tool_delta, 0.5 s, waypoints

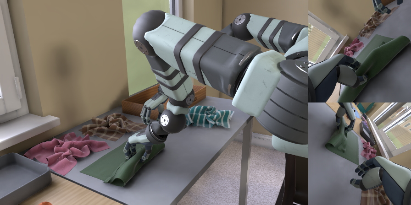R -21 432 1004, -9 100 -4, -88 -10 -47, 19, tips 13 23 104, 18 55 105, 3 55 105, -11 56 102. L -67 456 793, -17 98 9, 84 19 -50, 16, tips 13 -27 103, 18 -55 105, 3 -56 105, -10 -54 103. Base. Camera 1223, -1 33 94, 100 4 0

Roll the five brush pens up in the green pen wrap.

R500500500500500500499t500500500i500500500m500499500r500500500 L500500500500500500501t500501501i500501500m500500500r500503499 B500500500
